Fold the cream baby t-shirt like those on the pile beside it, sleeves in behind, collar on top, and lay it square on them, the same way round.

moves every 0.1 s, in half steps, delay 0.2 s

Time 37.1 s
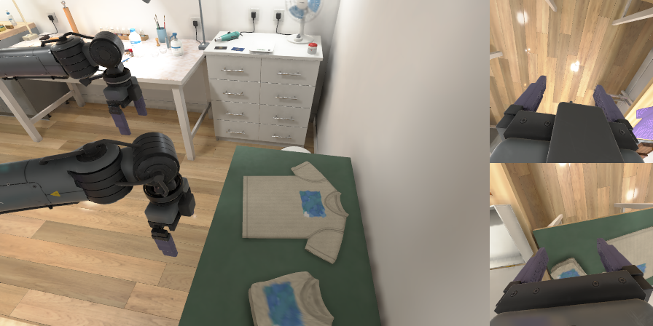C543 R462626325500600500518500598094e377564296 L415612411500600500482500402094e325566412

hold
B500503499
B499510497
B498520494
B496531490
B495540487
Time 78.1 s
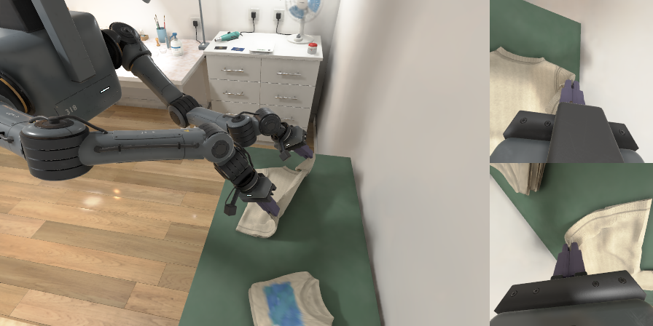C543 R520654358555583493426552542004e416575336 L555647411572569508568433469003e445624448

R505510491494498500500 L513518493494498500500
R508512488494496500500 L514522491494498500500
R511514488494496500500 L515522490493498499500
R512516487494496500500 L518526490491498497500
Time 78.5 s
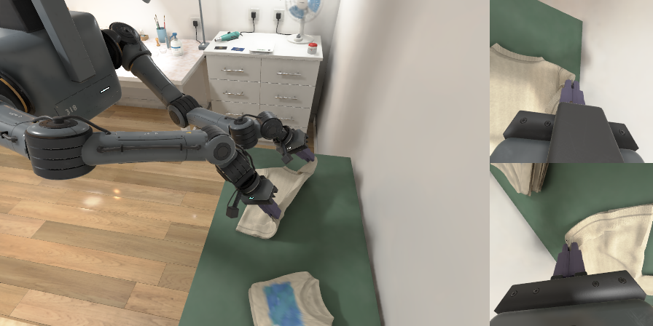C543 R522656356555583491425553539004e417576338 L557651410572569507568432472003e445623446

R514518488492496500500 L520528491491498497500
R517520488492494500500 L521528492493496499500
R518520490492494500500 L521528492493496499500
R519522485492496500500 L521528492491498497500
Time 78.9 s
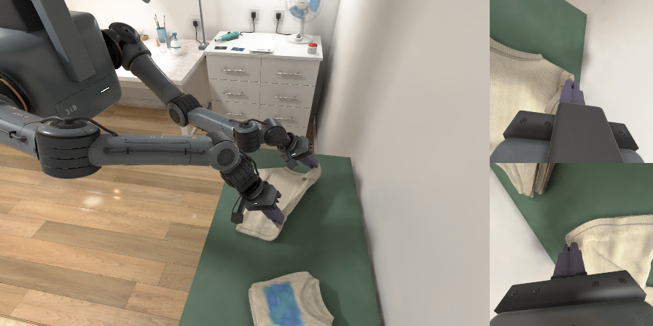C543 R525660353555583489424555534004e419579342 L561657408572569504568430477003e446620445

R520524488492496500500 L520530494491500497500
R520524491493496502500 L521526495491504497500
R520524491 L521524495491506497500
R522522491 L521524495493506499500
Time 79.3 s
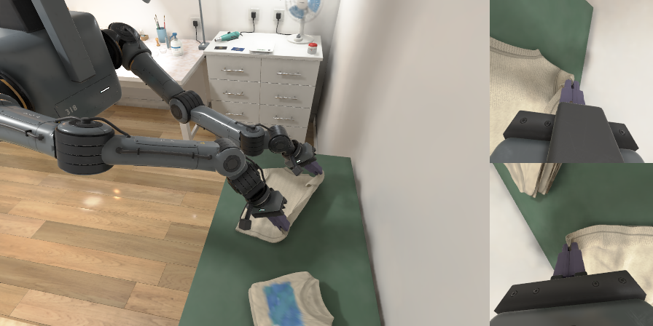C543 R529665351554583486422556528004e422583349 L565663406573568501567428482003e448617446

R520526491 L518522495494504497500
R520526491 L517520497494504497500
R517522494e506546572 L514518497496504499500e516486510
R514516494e501540559 L513512498496504499500e519484507
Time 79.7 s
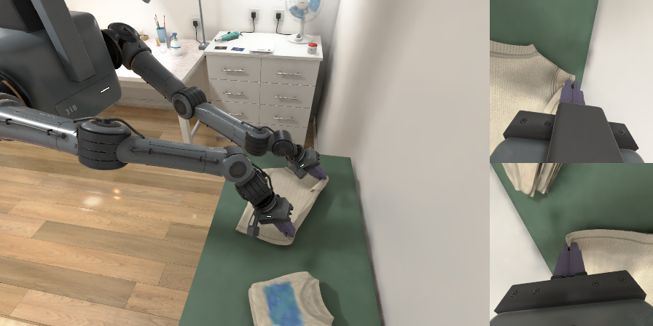C543 R533670349554583486421556527004e424592361 L569668404574567494565426483003e452614447

R514508497 L511510500
L507504498499502499500
R503500500
L499502501
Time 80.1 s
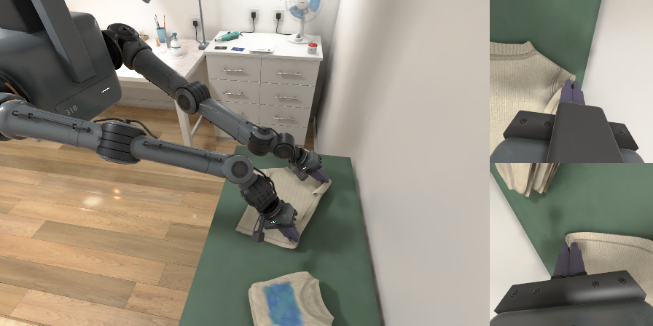C543 R536673348554583486421556527004e424599370 L572671404574566491564425483003e455609448

hold
hold
hold
hold
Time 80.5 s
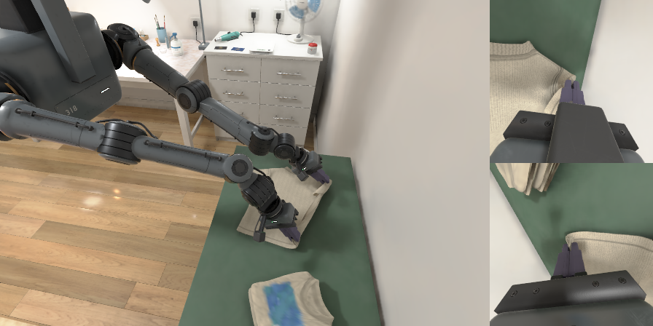C543 R536673348554583486422556527004e424599370 L572671404574566490564425483003e455610448

hold
L497494500500498503500
R500502500e501492493 L494488503502498504500
Re501490490 L492484503502500504500
R497502500 L487484505503500506500
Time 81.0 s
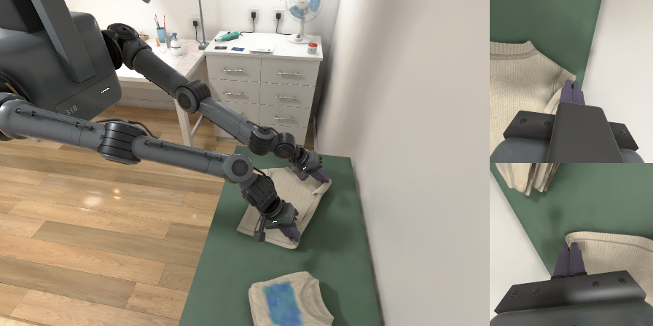C543 R537673348554583486422556527004e424598370 L571669404573567491566426483003e454611448

R496504502 L485482507504498507500
R497502500499500501500 L485480507506498508500
R497502500500500503500 L482484508506498508500
R497504503 L479490508506498508500
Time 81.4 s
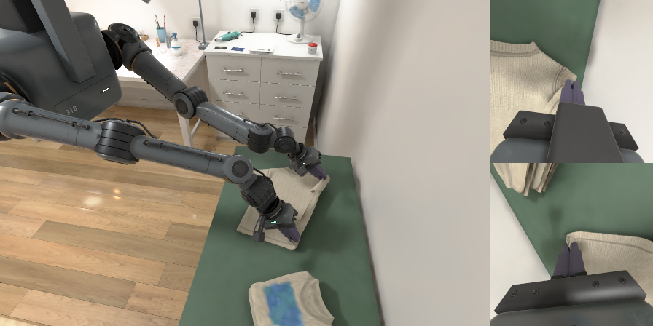C543 R536674348554583485422556527004e425597368 L568666405570571493569430481003e451615447

R496504502 L475500509506498511500
R496504502 L472504509507498513500
R497502500500500503500 L469506509509498514500
R497504500e499506507 L466506509509498514500
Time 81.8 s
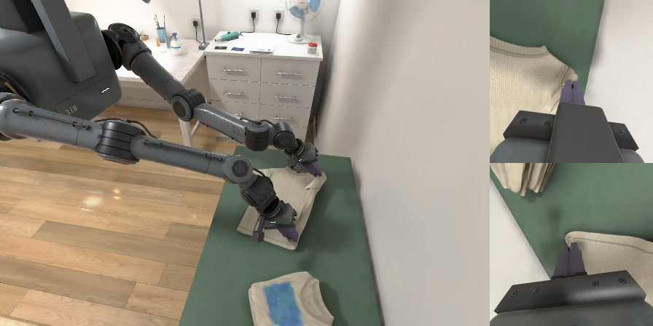C543 R535674349553583486421555527004e425596368 L563665407564577497575437478003e449617446

R497504503e500500500 L466508512509500514500
R497504500e500498497 L468510511507500513500
R497504500500500503500 L472514509507498513500
R497502503e501498501 L475516509506498514500
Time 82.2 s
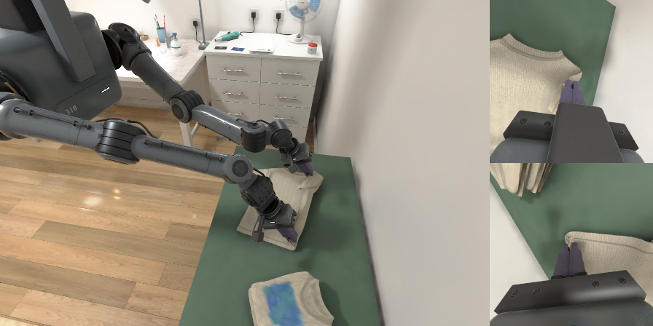C543 R535675349552584486420554528004e425597369 L555666410556583503580446475003e448619446

R499504504e501494496 L478516509505500513500
R499502499e500498497 L478520509504500510500
R496504502501498501500 L478522506504500510500
R496504502 L480522506504500510500
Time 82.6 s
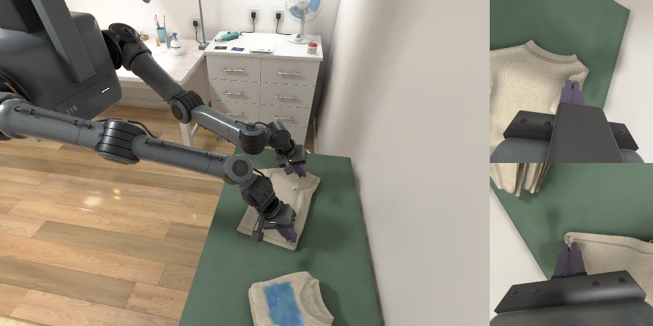C543 R534676349551585486420553528004e425597369 L550670411549587506585454473003e447619446

R497502500499500501500 L486520503504500510500
L487520505504500507500
R499502501 L490516504503500506500
R499504501501500501500 L492514503503500506500
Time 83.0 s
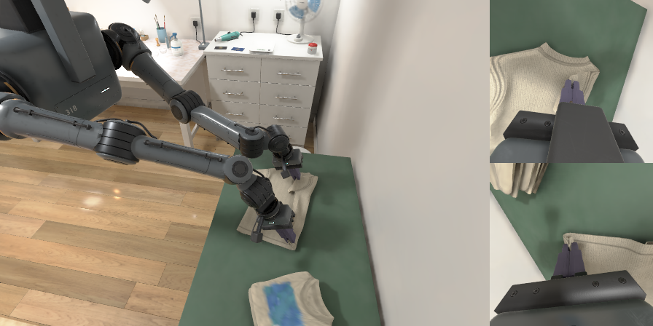C543 R534676349550585486419552527004e425597369 L547675412543590509588461472003e448618445

L496506502
hold
R499498499
hold
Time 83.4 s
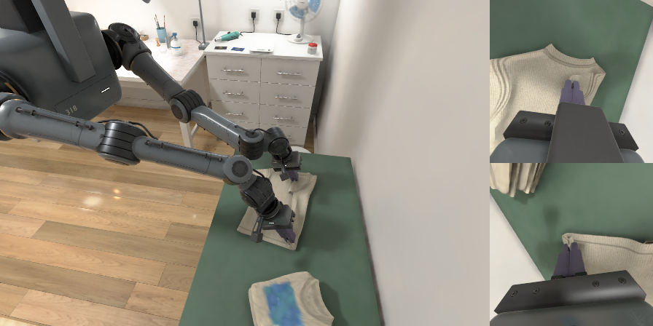C543 R534677350550586487419552528004e424599370 L546677413541590511588463472003e448618445

hold
hold
L497502503
L494502503
L490502504
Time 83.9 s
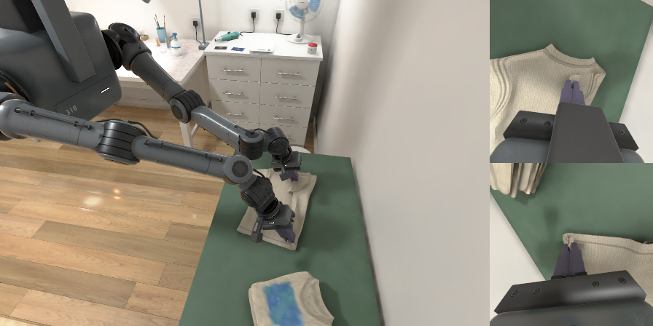C543 R533676349550586487419552528004e424598369 L546677413541590511588463472003e448618445

L487500507
L490500507
R500500500500500500510 L492502506500500500510
R500498500499500499507e500496497 L494498503500500500508
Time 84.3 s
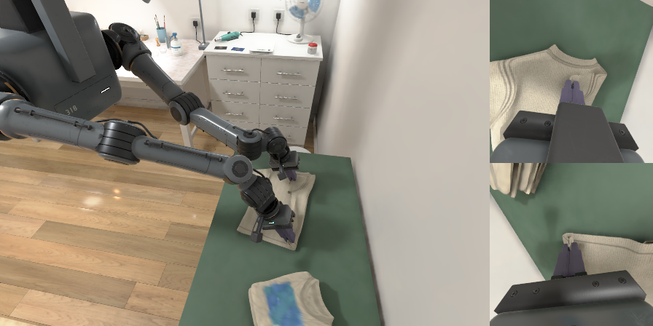C543 R533677349550586487419552528004e424598369 L543677414541591510588463472003e446622446

R496498502500500500515e501494496 L494498503500500500515
R492498500e503490489 L494496503
R492496500500500500512 L493498502500500500513
R493494502 L493496502
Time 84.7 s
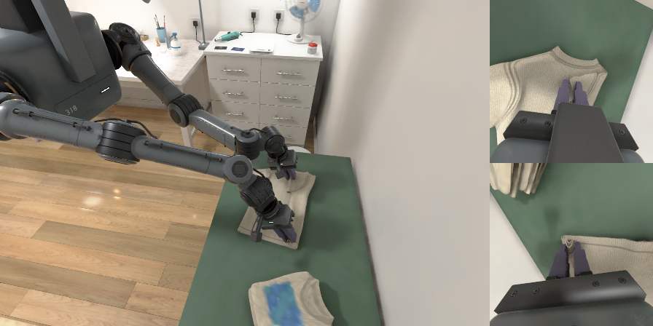C543 R533676350550586487419552528014e425597368 L542677415541590510588463472012e445624447

R494492503499500501508 L493496502501500501522
R493496504 L494496503
R494496503500500500506 L494496503500500500506
R494496500 L494498500
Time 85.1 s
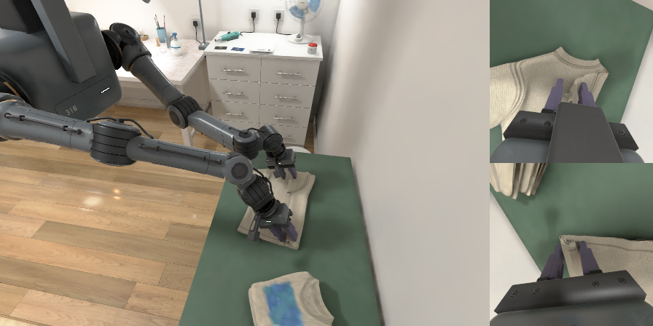C543 R531675350550586486419551528034e425592363 L541676415541591510588463471034e444625447

R493496502 L494498500
R492496503 L494496503
R494494503 L494494503
R492490503 L493490502
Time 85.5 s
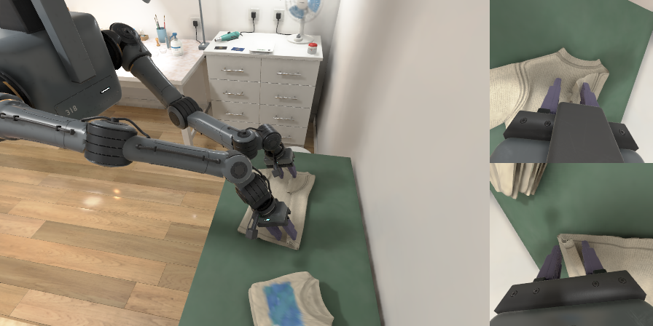C543 R530674351550586486419552528040e424589358 L539675416541590510588463472040e444626448

R489486503 L493480502
R486478503 L492472503
R482474505 L489468503e509504517
R479474508 L486472506e512506525
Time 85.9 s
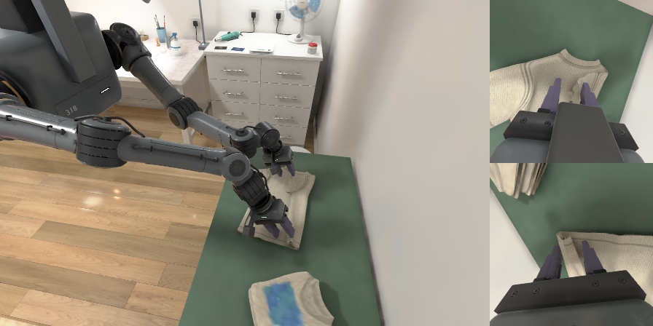C543 R528672351550586486419552528040e423584352 L538672416541590510588463472040e444626448

R478480509501500501500 L482480508e510506524
R475488509502500507500 L479490505499500504500e510506521
R472494506503500514500 L475500503497502509500e510508524
R471494511506500517500 L472502506496502510500e511510532
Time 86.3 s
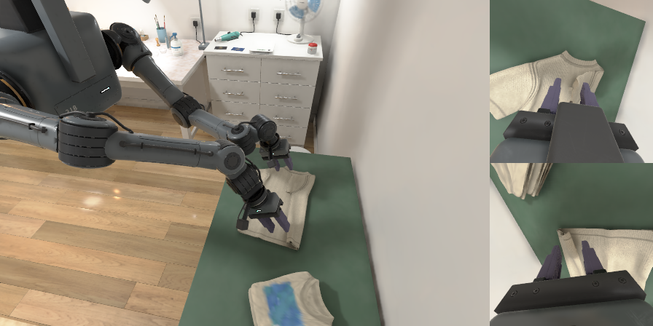C543 R523667353549586486419551528040e421578347 L534666417541591510588463471040e446628454

R469496512505500518500 L470500508493502510500e511512541
R468498511505500518500 L468502508493502510500e512512548
R468498511505500518497 L465502508495502511500e513512551
R469498509506500520500 L463502507495502511500e510512551
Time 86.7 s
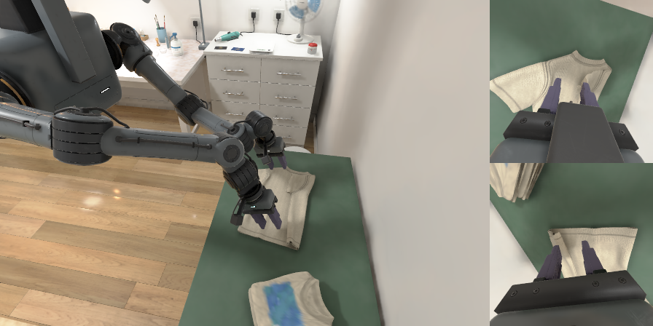C543 R516666355538592490413539529040e422576347 L528666419535593506590468471040e449631462

R471498511505500521500 L461502507496502510500e505516549
R469498509503500520500 L459502508496502510500e498520548
R471498511505500518500 L458502510495502511500e494520541
R472500506505500518500 L458502507495502511500e490520534
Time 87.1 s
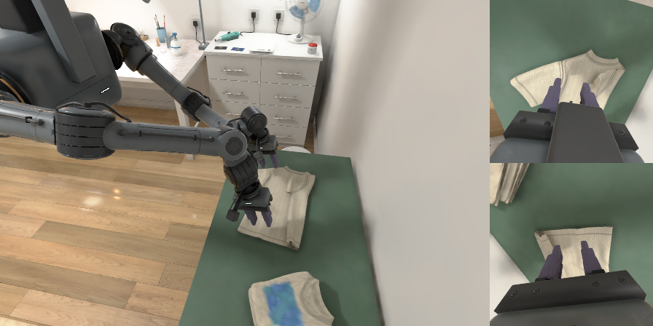C543 R510665358524597493408525531037e423575351 L519667420528596503592474471040e450634473

R473502508503498517500 L459502505495502509500e478528529
R475500509503500514500 L462502505495502509500e468536522
R479500508503500514500 L463502507496502507500e464538515
R483500506503500514500 L466502504497502506500e463534509
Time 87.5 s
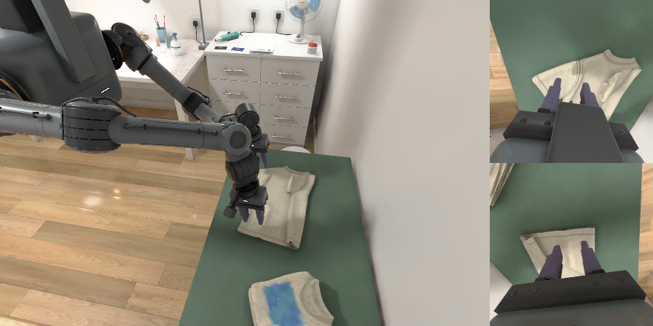C543 R504665359512599497406512531037e424575355 L510667422521598499593479470040e446640480

R485500507503500511500 L470500505497502506500e465528505
R487500505503500508500 L476502505497502506500e469524501
R490500502502500507500 L480502503e473520499
L489500500499500501500
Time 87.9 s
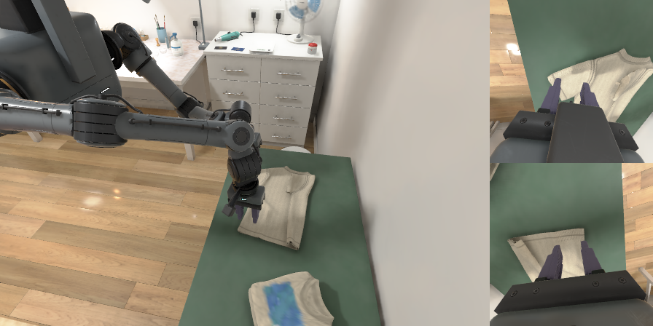C543 R500665361503600500405503531037e425577360 L503667423516599496594483469040e438647481

R499500501
hold
hold
R500502500 L500504500501500501500
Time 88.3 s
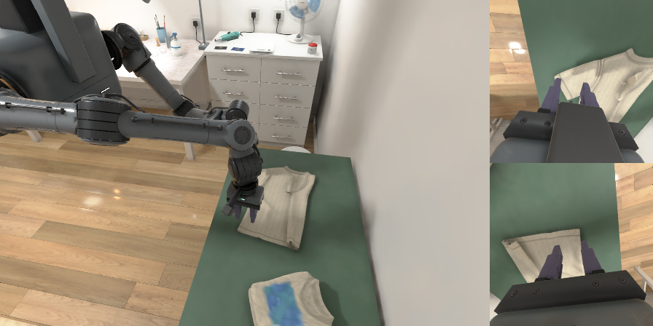C543 R499665361501600500405501531037e425577361 L501667424515599495594484469040e436648481

R500508500 L499506499
R499514499 L498510493502500504500
R499520499 L497516492502500507500
R500524497 L497520492502500507500
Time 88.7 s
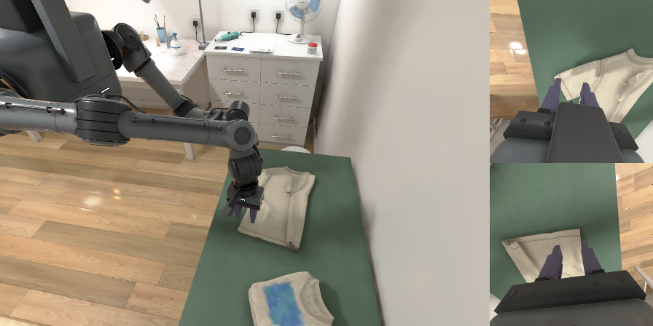C543 R499666361501600500405501531037e425578361 L501668423514599496594485469040e436648480

R500528500 L497522492502500507500
R500530500 L498524493502500507500
R500530497 L498526496503500508500
R500530497 L497526497503500508500
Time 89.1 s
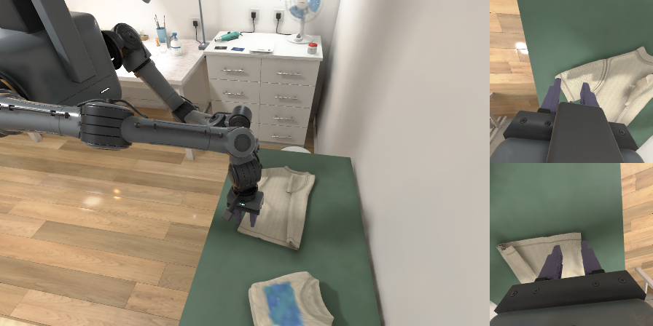C543 R499672361501600500405500531037e426582363 L501673421509600497595491469040e435648477

R500528497 L499524499502500507500
R499526499 L500522500502500507500
R500522500 L500520500
R500516500 L500514500500500503500
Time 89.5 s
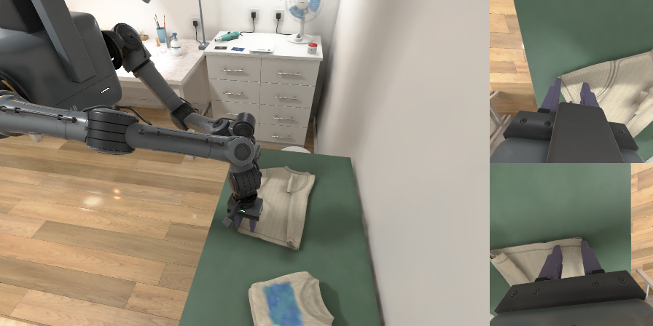C543 R499678360501600500405501531037e426587364 L500678421502600499595497469040e435648474

R500510500 L500510500501500501497
L500508500501500501508
L499508501
hold
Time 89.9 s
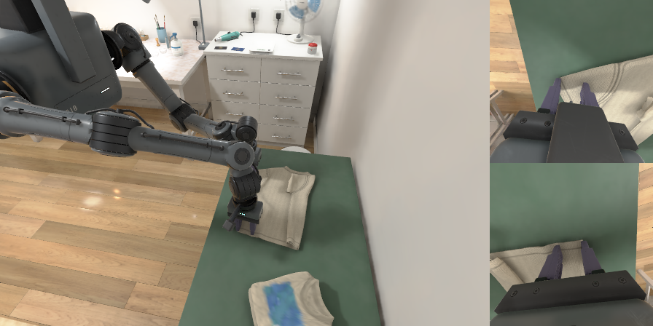C543 R499680360501600500405501531037e426588365 L501680421500600500595500468040e435647473

hold
hold
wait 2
R497506500501500501494 L497508503500500500494
hold
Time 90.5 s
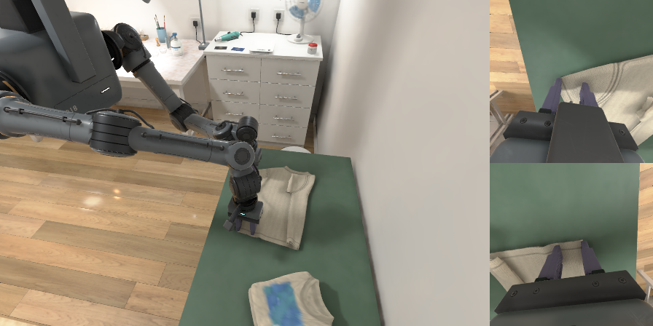C543 R499680360501600500405501531037e426588365 L501680421500600500595500468038e435647473

hold
hold
hold
hold
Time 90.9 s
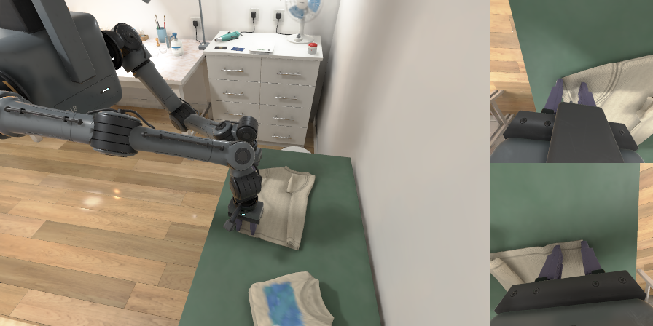C543 R499680360501600500405501531031e426589366 L501680421500600500595500468032e435648473

R496506502500500500497 L497508503501500499496
hold
L497508503501500501500
hold
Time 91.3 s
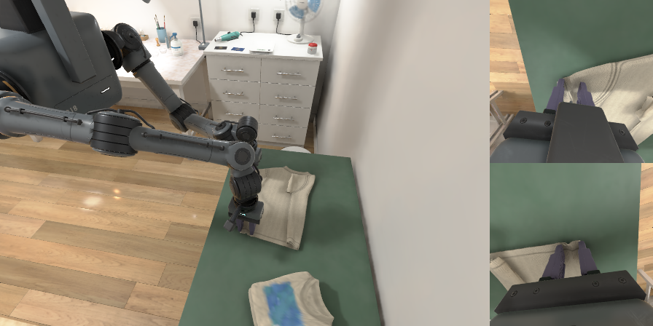C543 R499680360501600500405501531029e426589366 L501680421501600500595499468028e435648473

R494506503500500503495 L497508503500500500495
hold
R494506503500500500500 L496508502
hold
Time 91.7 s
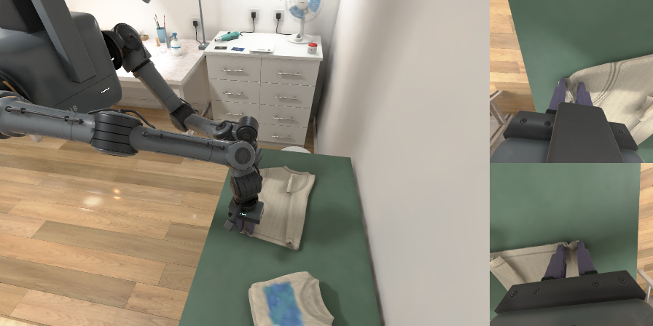C543 R499680360500600500405500531024e426589367 L501680421500600500595500468024e435648473

hold
hold
R494506500501500501496 L496508502500500500496
hold
hold
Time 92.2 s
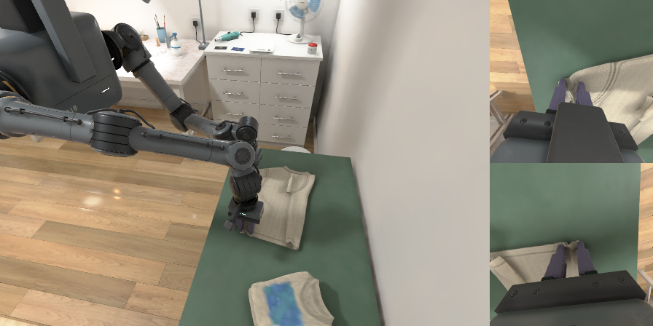C543 R499680360501600500405501531024e426589366 L501680421500600500595500468023e435648473

hold
hold
hold
R496506502501500501495 L497508503501498501495
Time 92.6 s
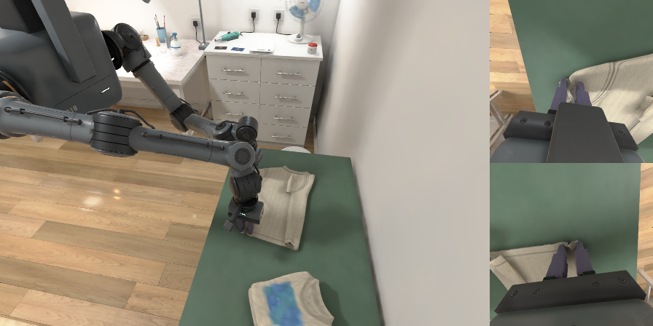C543 R499680360501600500405501531020e426589366 L501680421500600500595500468020e435648473

hold
hold
R493506502499500501500
R493506502499500501496 L496508502500500500496
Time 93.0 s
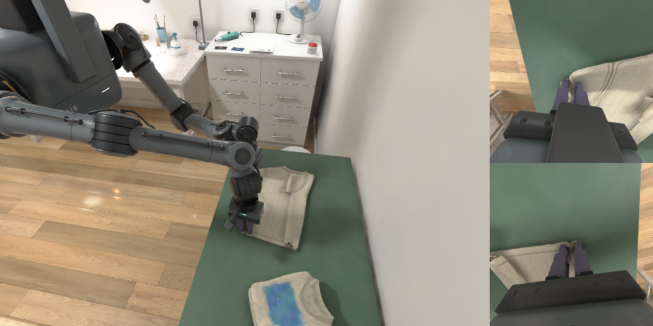C543 R499680360501600500405501531015e426589366 L501680421500600500595500469015e435647473

hold
hold
R496506502
R496506502501500501496 L497508503500500500496
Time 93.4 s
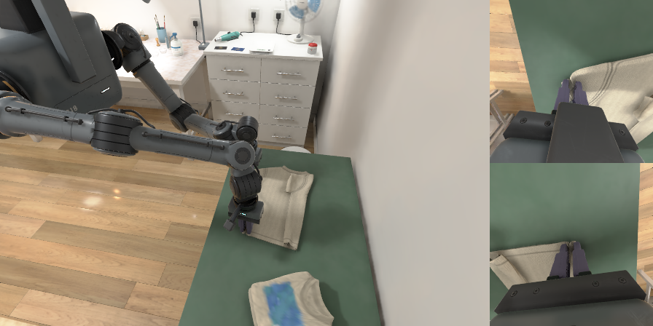C543 R499680360501600500405501531012e426589366 L501680421500600500595500469012e435648473

hold
R496508502500500500500
L496508502503500500500
L496508502503500500495
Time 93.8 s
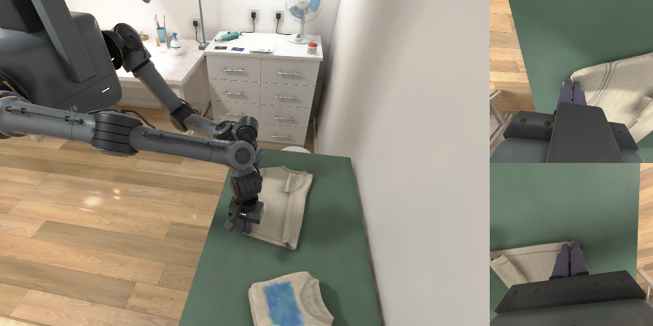C543 R499680360501600500405501531008e426589367 L501680421500600499595500469007e435648473

hold
hold
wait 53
R490504502 L496504504499500499500
R489502503500500500500 L493500504498500496500
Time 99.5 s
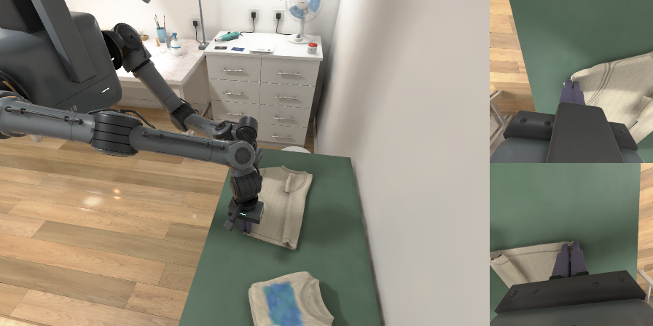C543 R499680360501600500405501531008e426589366 L501680421500600500595500469003e435648473

R487498502500500497495 L490496504498500493500
R486492503498500496500 L492490506498500490500
R484488502498500496500 L490486504495500487500
R485490505500500494500 L487486505495500487500
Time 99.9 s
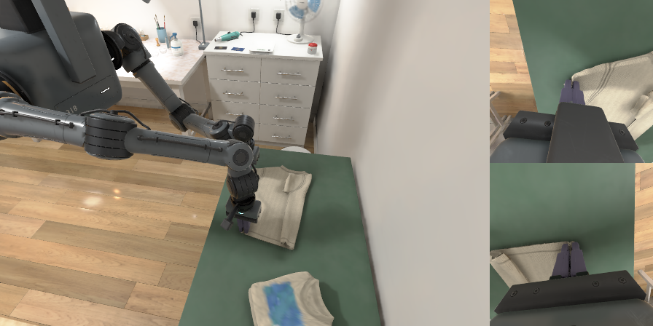C543 R497680361503600499405503531007e425585358 L499679422506600499595494469003e433649476

R483492506500500494500 L485488507495500487500
R480496506498500496500 L482490508495500487500
R478498506498500496500 L479492510497500486500
R478496506498500496500 L478494509497500486500
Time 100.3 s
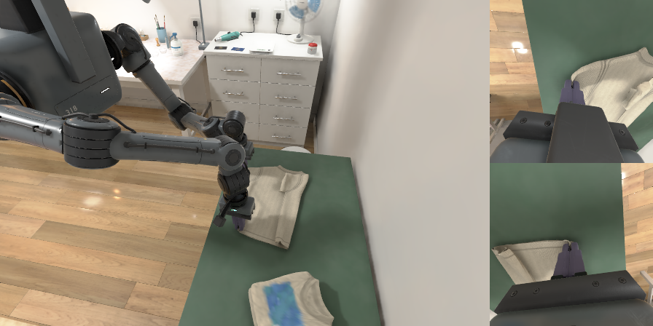C543 R493678362506600498405507531004e422581348 L496676423515599495594484469003e430652483

R475496506498500496500 L475494509495500487500
R473498508500500494500 L473494511495500487500
R472500509500500494500 L473492511495500487500
R470500508498500496500 L473494511497500489500
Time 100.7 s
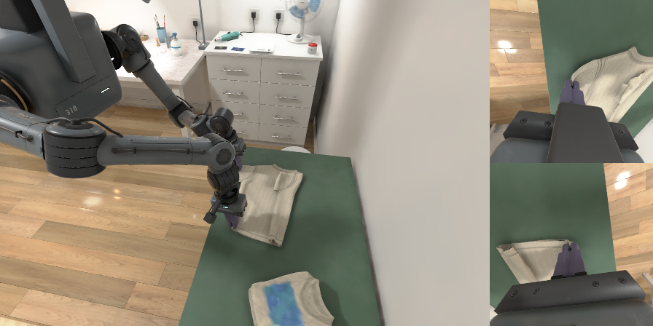C543 R488677363510599497406511531004e418579339 L491674425526596492592473470003e427655492

R472498506498500496500 L472496512497500489500
R475498506498500496500 L472496512495500487500
R473500508 L472498509497500489500
R473500508500500497500 L475496509497500489500
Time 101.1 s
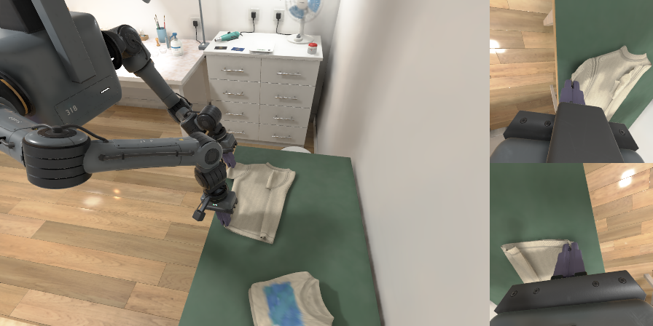C543 R482677365514599496406515531004e415578333 L484673428534593489589464471003e424655501

R478500506498500496500 L478496509497500492500
R480500506 L479498510498500493500
R483500506499500499500 L482500508498500493500
R489500503 L486500506
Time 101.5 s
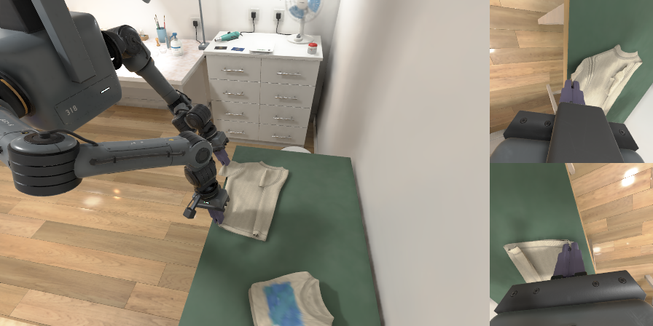C543 R476677367516599495406517531004e412578330 L479672430541590487586457472003e424654509

L492500503499500499500
R499500499
hold
hold
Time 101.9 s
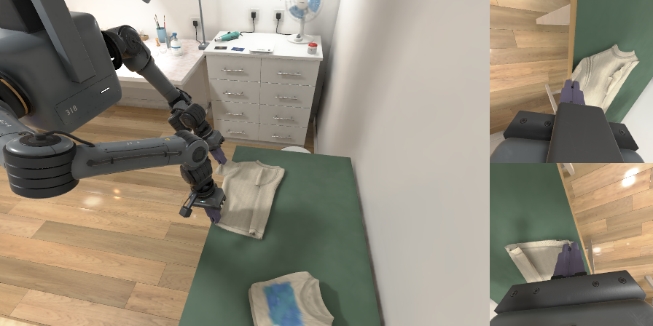C543 R475677367516599495406517531004e412577329 L477672431543589486585455472003e423654512

L501496499
R503498500 L504492498
R504496498500500503500 L507488498
R504494498502500504500 L508486497
R504494498502500504500 L511482497501500501500
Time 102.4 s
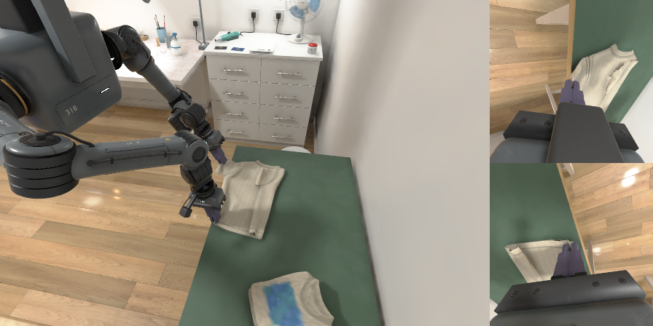C543 R475676367516599495406517531004e412577329 L478671430543589486585455472003e424653512

R506494497502500504500 L514482497
R507494498502500504500 L515482495
R507494498502500504500 L517482494501500501500
R507494498502500507500 L520482494500500503500
